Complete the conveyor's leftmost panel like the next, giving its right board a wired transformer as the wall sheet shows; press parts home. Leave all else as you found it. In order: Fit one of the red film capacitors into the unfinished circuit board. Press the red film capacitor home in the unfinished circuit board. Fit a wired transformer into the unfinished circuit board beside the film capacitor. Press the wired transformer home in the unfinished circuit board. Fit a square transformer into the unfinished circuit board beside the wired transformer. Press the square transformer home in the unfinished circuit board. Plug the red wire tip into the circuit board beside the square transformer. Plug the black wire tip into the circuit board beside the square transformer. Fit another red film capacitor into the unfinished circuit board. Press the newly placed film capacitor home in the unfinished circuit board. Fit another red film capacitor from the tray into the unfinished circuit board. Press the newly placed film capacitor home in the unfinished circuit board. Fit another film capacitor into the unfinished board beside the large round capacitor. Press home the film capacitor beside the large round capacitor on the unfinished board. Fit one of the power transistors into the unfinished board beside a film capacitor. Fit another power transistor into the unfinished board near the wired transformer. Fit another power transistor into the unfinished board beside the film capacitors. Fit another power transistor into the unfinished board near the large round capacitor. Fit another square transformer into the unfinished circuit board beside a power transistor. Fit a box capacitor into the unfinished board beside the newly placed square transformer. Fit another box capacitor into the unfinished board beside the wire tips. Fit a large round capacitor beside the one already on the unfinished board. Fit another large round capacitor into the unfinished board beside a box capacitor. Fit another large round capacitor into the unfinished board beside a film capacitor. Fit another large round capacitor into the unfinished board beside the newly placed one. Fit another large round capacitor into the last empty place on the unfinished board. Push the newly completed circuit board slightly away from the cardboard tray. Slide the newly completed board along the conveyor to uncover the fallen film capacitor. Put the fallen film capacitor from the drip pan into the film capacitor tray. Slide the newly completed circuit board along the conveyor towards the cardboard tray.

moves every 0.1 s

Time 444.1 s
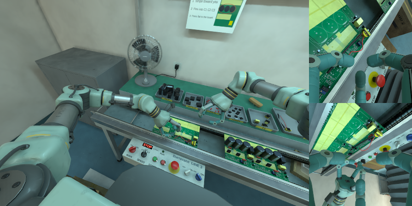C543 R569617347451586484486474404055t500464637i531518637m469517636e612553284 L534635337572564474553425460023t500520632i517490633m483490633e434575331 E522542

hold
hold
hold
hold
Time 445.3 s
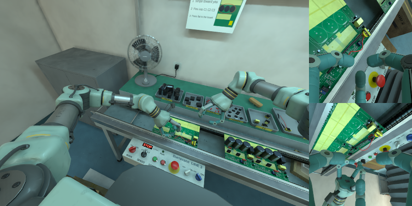C543 R569617347451586484486474404055t500464637i531518637m469517636e612553284 L534635337572564474553425460023t500520632i517490633m483490633e434575331 E522542

hold
L498500498493492505500t500505500i504498500m496498500e480497493
L494498499485484509500t500513501i512493501m488493501
L491496499480478512500t500515504i513492504m487492504
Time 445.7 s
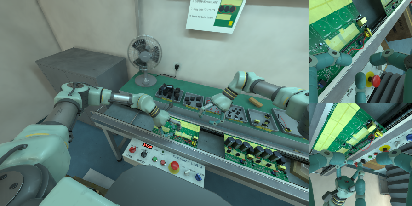C543 R569617347451586484486474404055t500464637i531518637m469517636e612553284 L533635338572565475559424472031t500525633i520488633m480488633e433572331 E522542

L491497498479477512500t500511504
L491497498479477512500
L491497499479477512500i502499501m498499501
L491497499480477512500
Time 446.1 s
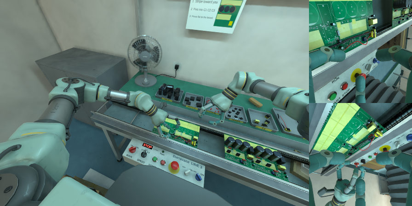C543 R569617347451586484486474404055t500464637i531518637m469517636e612553284 L528633338568569477573433516054t500535637i530482636m470482636e431567331 E522542

L491498499480476511500
L491498499480475511500
L491497499480475511500
L491497499480475511500
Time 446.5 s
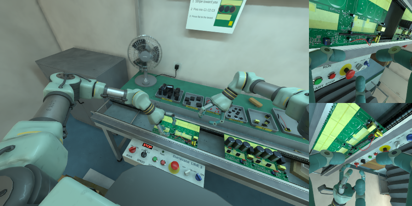C543 R569617347451586484486474404055t500464637i531518637m469517636e612553284 L524632339566573480570451552054t500536637i530482637m470482637e429562331 E522542

L491497499480475511500
L491497498480474511500e476494490
L491497499480473510500e476492490
L492497499481473510500e477494490
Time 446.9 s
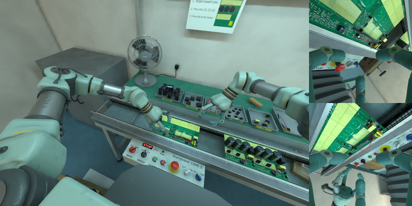C543 R569617347451586484486474404055t500464637i531518637m469517636e612553284 L519631340563576482553475581054t500536637i530482637m470482637e428556331 E522542

L492498499481473510500
L492497498481473510500
L491498498481472510500
L491497498482472510500
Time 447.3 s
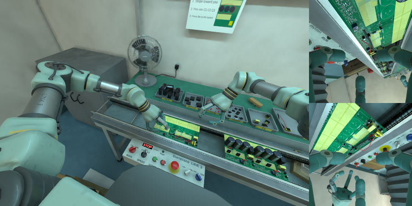C543 R569617347451586484486474404055t500464637i531518637m469517636e612553284 L516630341560579484528498596054t500536637i530482637m470482637e426552330 E522542

L491497499482472509500
L491497499482472509500
L492497499483472508500
L494498498485476507500
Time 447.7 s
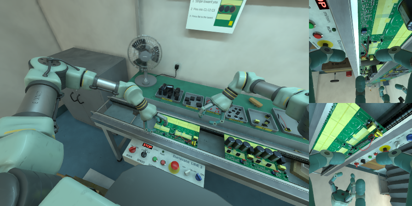C543 R569617347451586484486474404055t500464637i531518637m469517636e612553284 L511628342556582487490522597054t500536637i530482637m470482637e425548329 E522542

L496499498489481506500
L499500497493488504500
L501501497
hold
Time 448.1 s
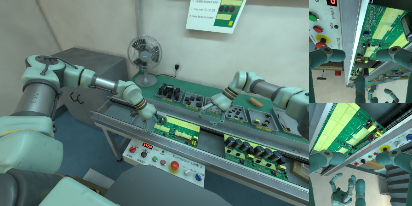C543 R569617347451586484486474404055t500464637i531518637m469517636e612553284 L509628342555583488477529593054t500536637i530482637m470482637e424546329 E522542

hold
R493505495507490501500t500509496i493496496m507496496
R486509493515481502500t500513496i490494496m511494496
R480512490520475502500i490494497
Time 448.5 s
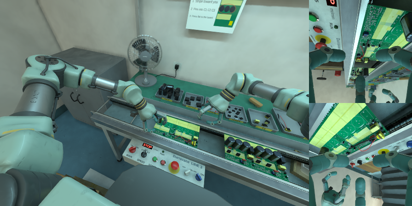C543 R566619346452587486501485401038t500474634i524514633m476514633e613554283 L509628342555583488478529593054t500536637i530482637m470482637e424546329 E522542

R480512490521474502500i492495499m509495499
R480512490520473502500t500501499
R480513491520473502500t500501500i495497500m505497500
R480513491519473501500t500507500i495497500m505497500
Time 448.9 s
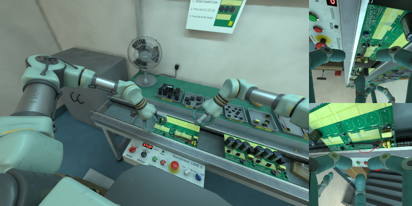C543 R558623343453588493535511407025t500477633i517510633m483510633e618555280 L509628342555583488477529593054t500536637i530482637m470482637e424546329 E522542

R480513492520473500500t500505500
R480512491519473499500t500504500
R480513491519473499500t500501499i497498498m503498498
R480512491519473499500t500506496i490494494m509495494
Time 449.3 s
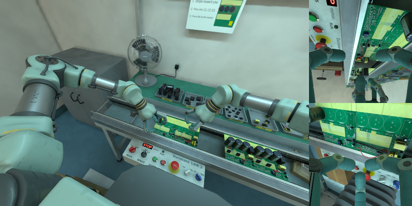C543 R550627341456590499564531430016t500483632i513508632m487507632e619557279 L509628342555583488477529593054t500536637i530482637m470482637e424546329 E522542

R480512491519473499500t500501499i497498498m502499498
R481512491519473498500t500505498i493496496m506497496
R481513491518473497500t500499502i505503503m495503503
R480513491518473496500t500499502
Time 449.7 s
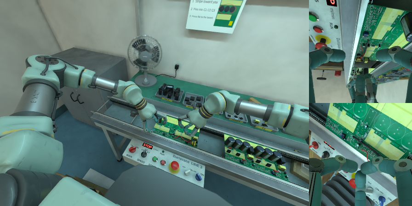C543 R542632338458590506584541465008t500486631i509505630m490506630e619559279 L509628342555583488477529593054t500536637i530482637m470482637e424546329 E522542

R480513491518473496500
R480513491518472496500
R481514492517473495500
R485519493513479496500
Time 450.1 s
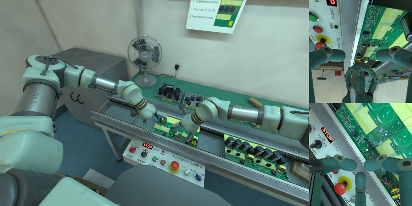C543 R535636336460591512592539506015t500484633i513508632m487508632e616561281 L509628342555583488478529593054t500536637i530482637m470482637e424546329 E522542

R490523495509486497500e466506521
R497524497505493499500 Le480509491
R500520499
R502512499
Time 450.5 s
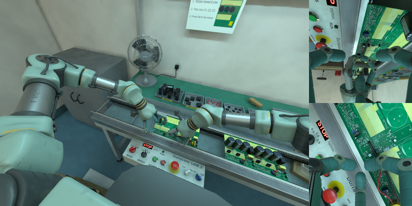C543 R533644335460591514591537517015t500484633i513508632m487508632e614564282 L510628342555583488478528593054t500536637i530482637m470482637e425546329 E522542

hold
hold
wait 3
R503501500
hold
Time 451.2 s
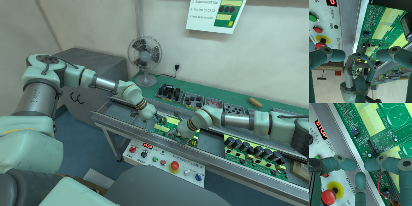C543 R533645335460591514591537517015t500484633i513508632m487508632e614565282 L510628342555583488478528593054t500536637i530482637m470482637e425546329 E522542

hold
hold
R504505500
R507509502
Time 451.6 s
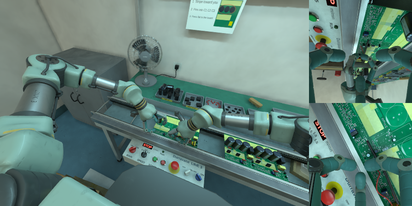C543 R533645335460591514591537517015t500484633i513508632m487508632e614565282 L510628342555583488478528593054t500536637i530482637m470482637e425546329 E522542

R509512504
R509512504
R508510503
R507508503500500499500
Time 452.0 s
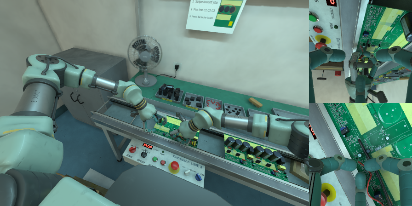C543 R536649337460591514591537517015t500484633i513508632m487508632e614568282 L510628342555583488478528593054t500536637i530482637m470482637e425546329 E522542

R506507503
R505507502
R504506500
hold
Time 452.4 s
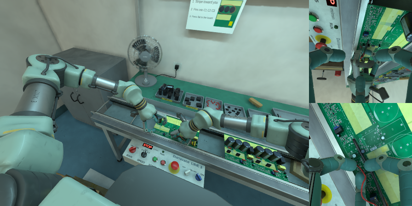C543 R537651338461591514592537517015t500484633i513508632m487508632e613569282 L510628342555583488478528593054t500536637i530482637m470482637e425546329 E522542

hold
R502501499t500505500i497498500m503499501
Ri496498500m504498501
Rt500505500i496498500
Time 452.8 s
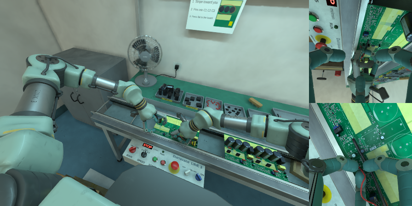C543 R537651338461591514592537516009t500488633i511506633m489506633e613569282 L510628342555583488478528593054t500536637i530482637m470482637e425546329 E522542

Rt500505500i496498500m505497500
Rt500505500i496498500m505497500
Rt500505500i496497500m505497500
Rt500505500i496497500m505497499
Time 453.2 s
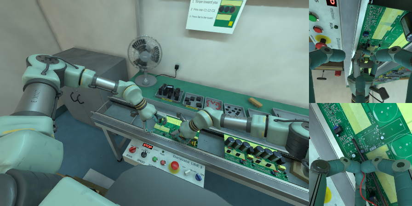C543 R537651338461591514592537516000t500493633i507504633m493504634e613569282 L510628342555583488478528593054t500536637i530482637m470482637e425546329 E522542

Rt500506500i495497500m505497499
Rt500506499i495497499m506496498
Ri494497499m506496498
Rt500504497i497498497m504497496
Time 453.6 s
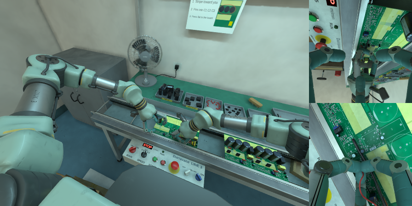C543 R537651338461591514592537516000t500495635i506504635m494504636e613569282 L510628342555583488478528593054t500536637i530482637m470482637e425546329 E522542

Rt500514489i484490485m517490484
Rt500523479i474485470m527484468
Rt500527471i469481458m532481455
Ri470481459m531480456
